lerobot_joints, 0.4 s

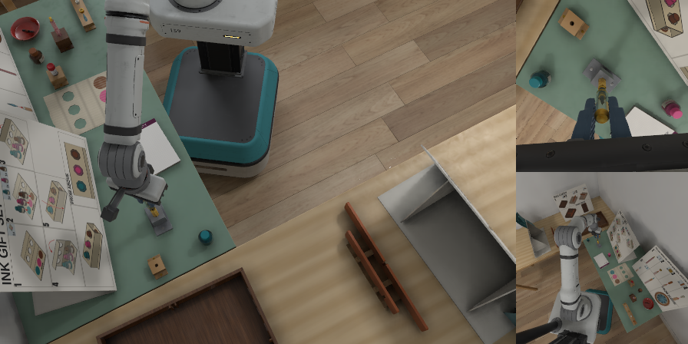R joints 0 43 84 0 54 -168, 679 2 147, 0 0 -100, -20 -98 0, 16. Torso joints 502. Base. Camera 1018 297 1206, -38 -5 -92, -13 99 0
{"j1.pos": -0.2, "j2.pos": 42.9, "j3.pos": 83.6, "j4.pos": -0.1, "j5.pos": 53.7, "j6.pos": -168.0, "grip.pos": 14, "t1.pos": 501.9, "forward.pos": 0.0, "left.pos": 0.0, "turn_left.pos": 0.0}

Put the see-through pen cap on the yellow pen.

{"j1.pos": -0.2, "j2.pos": 43.9, "j3.pos": 84.0, "j4.pos": -0.1, "j5.pos": 52.2, "j6.pos": -168.0, "grip.pos": 0, "t1.pos": 501.9, "forward.pos": 0.1, "left.pos": 0.0, "turn_left.pos": 0.0}
